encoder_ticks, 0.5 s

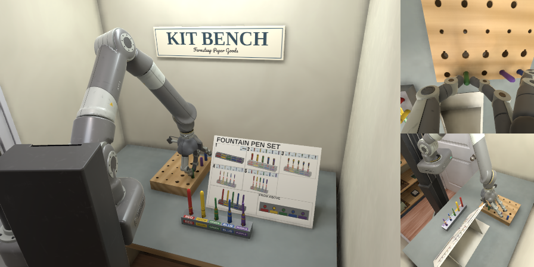R joints -1 49 -26 106 31 35 -37, 571 -188 94, 6 -3 -100, 92 -39 7, 11, tips 0 -20 175, 30 121 160, 0 15 178, -30 124 158. Torso joints 884. Base. Camera -603 -365 875, 89 10 -45, 8 -100 -6
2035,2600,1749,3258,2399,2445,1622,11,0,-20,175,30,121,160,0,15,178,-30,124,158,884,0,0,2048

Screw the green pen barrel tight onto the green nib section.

2005,2479,1705,3317,2306,2511,1552,0,0,-10,172,30,108,170,0,1,172,-30,108,169,885,0,0,2048
